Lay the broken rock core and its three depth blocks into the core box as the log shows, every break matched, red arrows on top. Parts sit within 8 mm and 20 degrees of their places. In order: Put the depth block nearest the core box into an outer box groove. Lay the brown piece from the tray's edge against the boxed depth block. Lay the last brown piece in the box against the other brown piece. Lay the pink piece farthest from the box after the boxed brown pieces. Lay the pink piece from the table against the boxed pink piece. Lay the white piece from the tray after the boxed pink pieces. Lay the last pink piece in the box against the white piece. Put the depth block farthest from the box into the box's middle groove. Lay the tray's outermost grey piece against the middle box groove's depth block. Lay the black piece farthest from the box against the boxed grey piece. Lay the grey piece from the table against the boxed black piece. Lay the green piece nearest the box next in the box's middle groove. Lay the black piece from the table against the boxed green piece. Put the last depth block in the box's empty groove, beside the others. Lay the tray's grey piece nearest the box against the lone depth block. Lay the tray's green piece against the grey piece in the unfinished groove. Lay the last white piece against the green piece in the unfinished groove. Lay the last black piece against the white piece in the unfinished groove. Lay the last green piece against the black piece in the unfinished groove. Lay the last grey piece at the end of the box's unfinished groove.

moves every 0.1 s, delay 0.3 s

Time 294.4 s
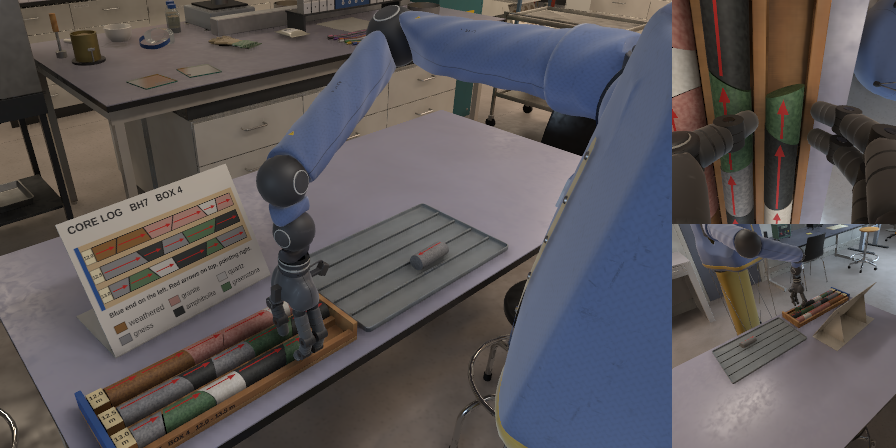C530 R480694472496600503564505423051t500462676i515536678m485536678e533563553

R529489530500527499500
R529495531500530499500
R529498530500530499500
R529499530500530499500
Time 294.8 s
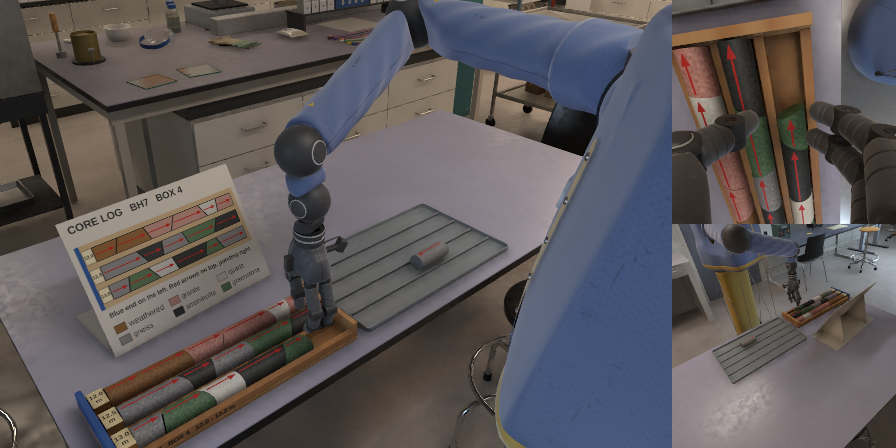C530 R489684481497600504544505410048t500463677i515534678m485534678e543555560

R528499530499529500500e544499519
R528499529499529500500
R528498529500529500500
R529499529500530499500
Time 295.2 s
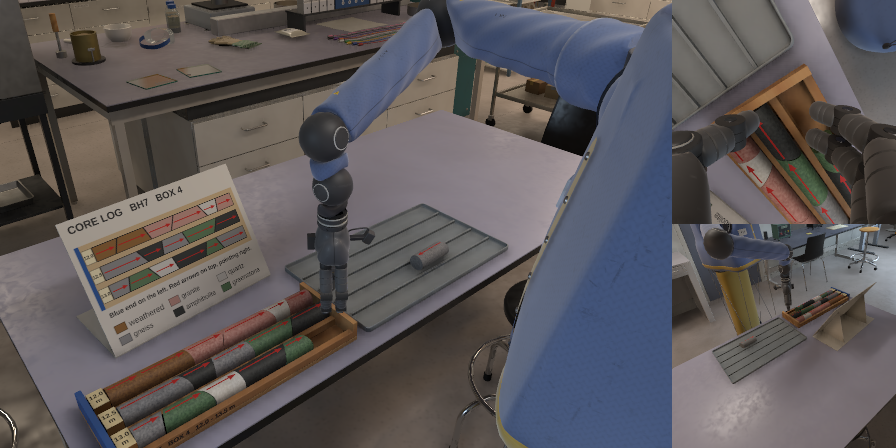C530 R501684495499600504502504400048t500464677i515534678m485534678e560556569

R527499528500529500500
R527499528500529500500e546501511
R526499527500529500500
R526499527500530500500
